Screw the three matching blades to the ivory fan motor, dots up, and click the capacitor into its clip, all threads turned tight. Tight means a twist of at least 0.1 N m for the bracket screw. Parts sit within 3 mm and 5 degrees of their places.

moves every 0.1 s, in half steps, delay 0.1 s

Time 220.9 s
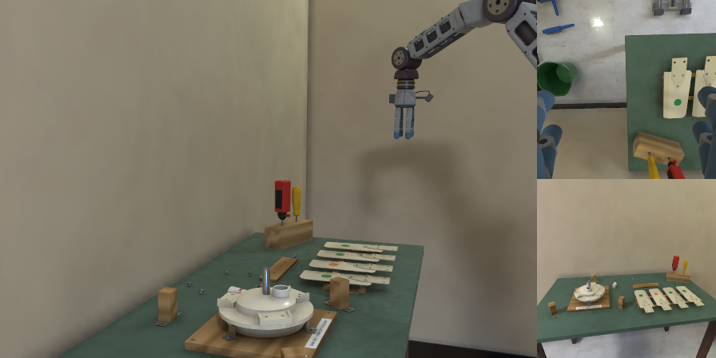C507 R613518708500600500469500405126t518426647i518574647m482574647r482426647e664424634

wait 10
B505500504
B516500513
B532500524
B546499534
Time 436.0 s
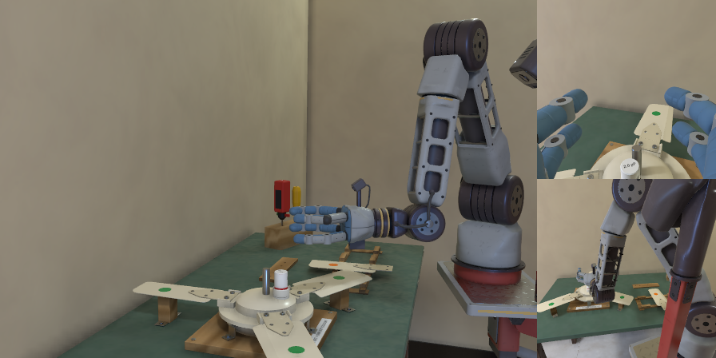C507 R514555516400502496496501600070t519457647i518543647m482553647r482447647e597464540

Rm500497500r500503500
Rm500497500r500503500
Rm500497500r500504500
Rm500497500
Rm500497500r500503500
Rm500497500r500503500
Rm500496500r500503500
Rr500503500
Rm500497500
done
